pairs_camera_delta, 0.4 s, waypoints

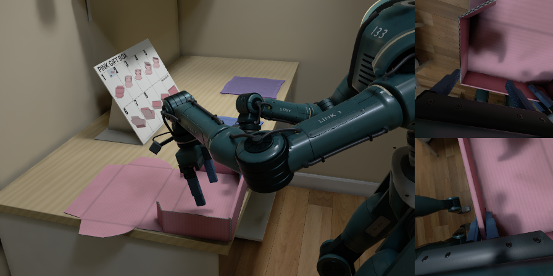R 106 114 1155, -5 100 1, -96 -5 28, 11. L -2 120 991, 29 91 30, 27 -38 89, 101. Base. Camera 1441, -2 -90 -44

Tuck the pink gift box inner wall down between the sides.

R: position x=-9 y=+0 z=+3 rotation rx=-0.2 ry=+0.3 rz=-0.7 grip=-3 | L: position x=+23 y=-4 z=+7 rotation rx=+1.8 ry=-0.3 rz=+0.6 grip=-4 | base forward=+0 left=+0 turn_left=+0.0
